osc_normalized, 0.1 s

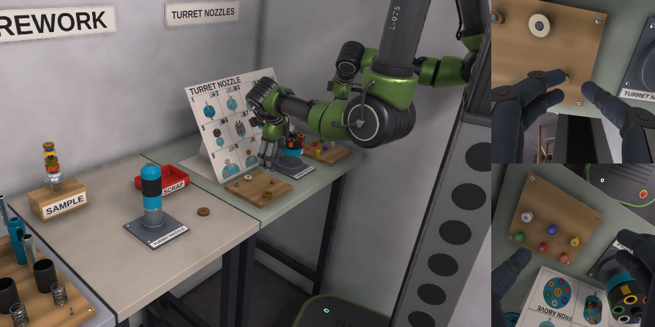R 273 -277 143, 0 0 -100, -36 93 0, 88, tips 0 -53 145, 12 52 147, -12 52 147. L 373 4 75, 0 0 -100, -16 -99 0, 16, tips 0 17 146, 12 -16 147, -12 -16 146. Base. Camera -11 961 602, 39 -80 -46, -88 -47 6

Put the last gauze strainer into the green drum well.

[0.000, 0.000, 0.000, 0.000, 0.000, 0.000, -0.39, 0.000, 0.000, 0.000, 0.000, 0.000, 0.000, 0.000, 0.000, 0.000, -0.003, 0.013, -0.012, -0.002, 0.000, -0.017, 0.75, 0.000, 0.000, 0.000, 0.000, 0.000, 0.000, 0.000, 0.000, 0.000, 0.000, 0.000, 0.000]
